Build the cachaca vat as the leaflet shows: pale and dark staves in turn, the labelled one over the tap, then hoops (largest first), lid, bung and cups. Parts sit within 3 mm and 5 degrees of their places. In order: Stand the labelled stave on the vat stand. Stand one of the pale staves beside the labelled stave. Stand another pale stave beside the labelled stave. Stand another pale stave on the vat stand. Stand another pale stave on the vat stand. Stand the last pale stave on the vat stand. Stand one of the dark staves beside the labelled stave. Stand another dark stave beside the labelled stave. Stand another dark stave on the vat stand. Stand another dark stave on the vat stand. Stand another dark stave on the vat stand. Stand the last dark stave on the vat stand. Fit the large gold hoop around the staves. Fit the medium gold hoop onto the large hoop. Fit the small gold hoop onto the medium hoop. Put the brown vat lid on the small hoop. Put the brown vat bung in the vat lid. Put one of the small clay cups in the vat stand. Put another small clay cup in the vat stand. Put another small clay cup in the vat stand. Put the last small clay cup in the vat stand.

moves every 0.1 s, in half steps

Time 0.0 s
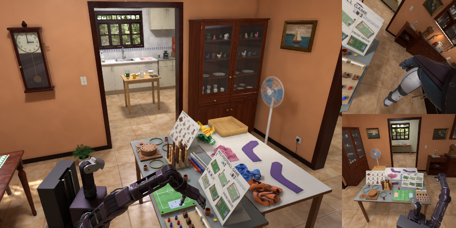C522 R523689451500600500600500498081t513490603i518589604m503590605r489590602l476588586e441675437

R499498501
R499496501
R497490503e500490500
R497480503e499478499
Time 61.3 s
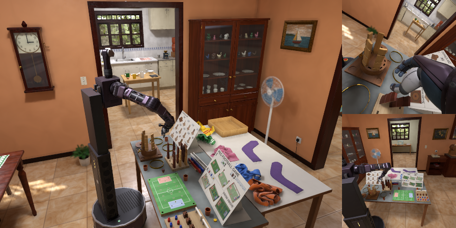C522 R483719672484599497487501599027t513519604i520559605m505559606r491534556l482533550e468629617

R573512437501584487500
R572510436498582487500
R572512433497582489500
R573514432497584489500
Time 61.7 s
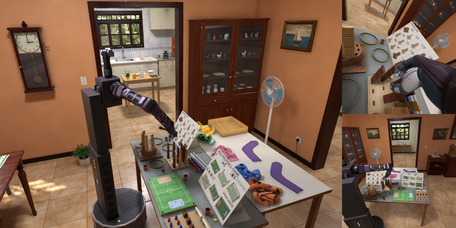C522 R499721659491600503544501590027t513519604i520559605m505559606r491534556l482533550e462627609

R573516432494582489500
R569516436493574490500
R561516448494562492500
R543524464494548494500
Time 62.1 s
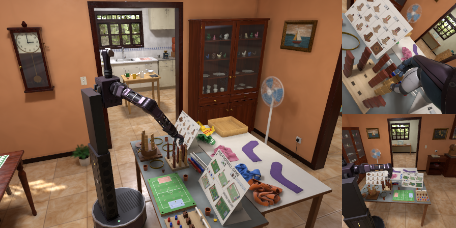C522 R513725646499600502581500559027t513519604i520559605m505559606r491534556l482533550e462628608

R526530478496534496500
R511536494497522497500
R501538501499514499500
R497526503499508499500
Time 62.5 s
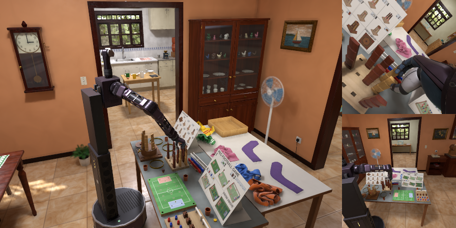C522 R515732644500600501589500546027t513519604i520559605m505559606r491534556l482533550e463633612

hold
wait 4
R499498504
hold
R499496504
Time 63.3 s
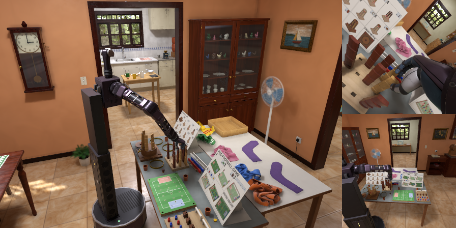C522 R515733644500600500589500545027t513519604i520559605m505559606r491534556l482533550e463634612

hold
hold
hold
R496512502
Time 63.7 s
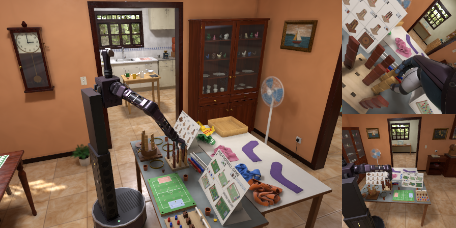C522 R515733644500600500589500546027t513519604i520559605m505559606r491534556l482533550e463634612

R496524502
R497526503
R497522503
R499512501
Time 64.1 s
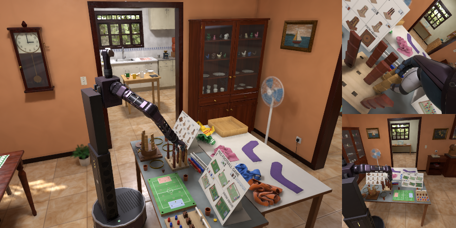C522 R515738644500600500589500546027t513519604i520559605m505559606r491534556l482533550e463639614

hold
hold
hold
Rt500507501i499497501m498496501
Rt500510500i499493499m498493498
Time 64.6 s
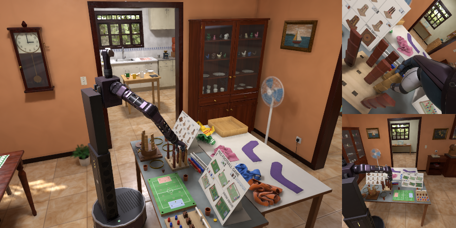C522 R515738644500600500589500546023t513523605i519558606m504557606r491534556l482533550e462639614

Rt501511499i499493498m499493497
Rt502513497i499493498m500493497
Rt502513497i499493498m500493497
Rt502510497m500494497
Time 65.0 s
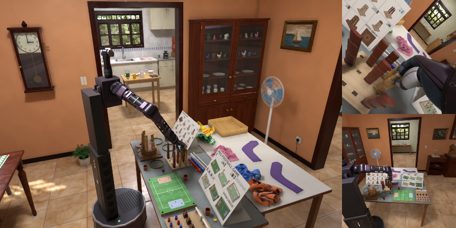C522 R515738644500600500589500546005t514533604i518551604m503549603r491534556l482533550e462639614

Rt501512496i499493497m500493496
Rt501515495
Rt500515494i499494498m501493496
hold
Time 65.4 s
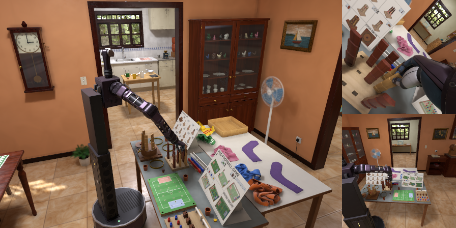C522 R515738644500600500589500546004t515534604i518551604m504549602r491534556l482533550e462639614

Ri500493498
hold
hold
R497490503
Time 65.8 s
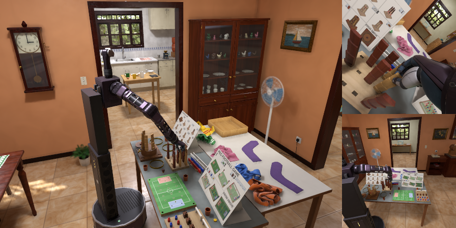C522 R515738644500600500589500546004t515534604i518551604m504549602r491534556l482533550e462639614

R497480503
R500468503
R499462501
R499472501
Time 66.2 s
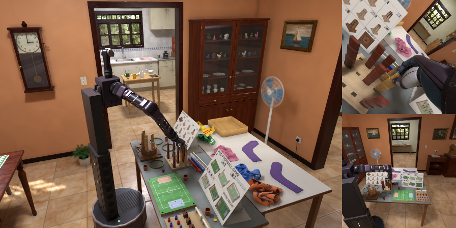C522 R515732644500600500589500546004t515534604i518551604m504549602r491534556l482533550e463634612

hold
hold
hold
hold
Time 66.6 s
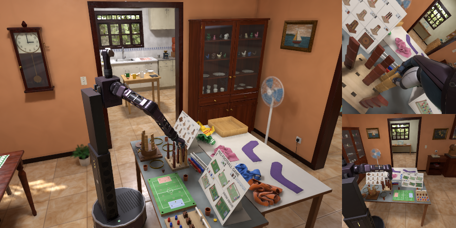C522 R515732644500600500589500545004t515534604i518551604m504549602r491534556l482533550e463633612

R497476503499488501500
R497448503499472501500
R500416503501454501500
R500396503501440501500e481444465
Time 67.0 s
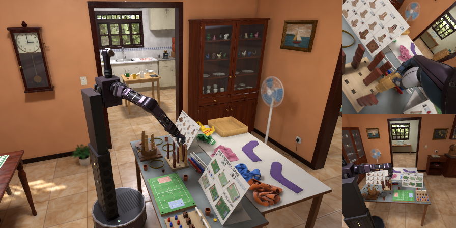C522 R515720645500600500576500565004t515534604i518551604m504548602r491534556l482533550e462626609

R497384503501428501500e467458460
R493382502497420503500
R489384506497418503500
R481390517500418503500
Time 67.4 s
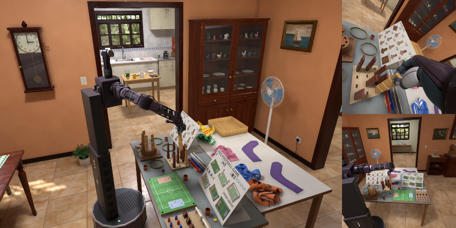C522 R514697645499600499531501595004t515534604i518551604m504548602r491534556l482533550e457619602

R468410533500420503500
R456432549499422501500
R442462564497420503500
R434486572497418503500
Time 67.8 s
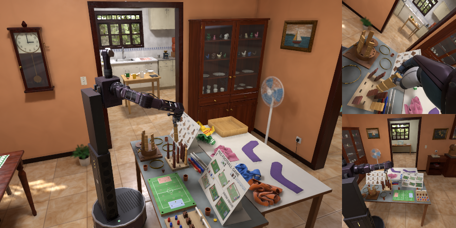C522 R504685655499600498476502597004t515534604i518551604m504548602r491534556l482533550e459617604

R431508575497416503500
R430522574499416501500
R431530572499418501500
R430532574499418501500e548502568
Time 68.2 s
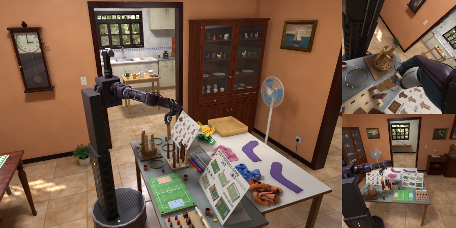C522 R491690669500600496427503568004t515534604i518551604m504548602r491534556l482533550e467618613

R430532574499418501500e551498582
R428532575499416501500
R428534575497418500500
R424536577497418500500
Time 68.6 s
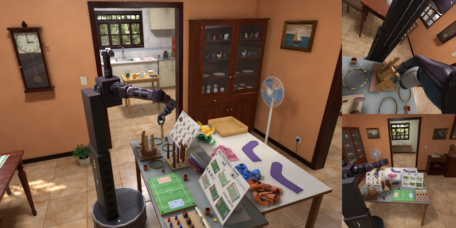C522 R476697684502600495401503515004t515534604i518551604m504548602r491534556l482533550e476619631

R423540578499420499500
R421544580500422500500
R428548570500430500500
R443550557500444500500
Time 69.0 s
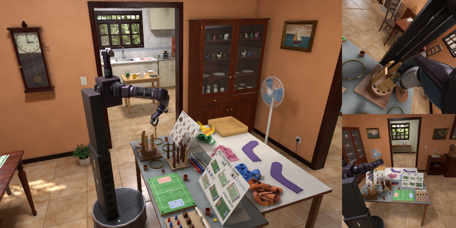C522 R463705698504600496405503468004t515534604i518551604m504548602r491534556l482533550e481624656

R465556533501460499500
R483558515501474499500
R493554502501486499500
R497546500
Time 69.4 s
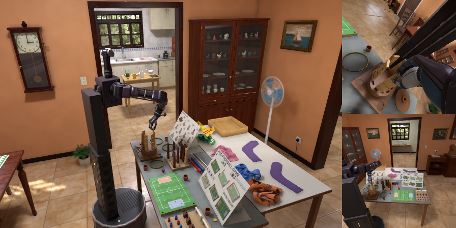C522 R459718702505600498415503448004t515534604i518551604m504548602r491534556l482533550e479632667

R497526500
hold
hold
hold
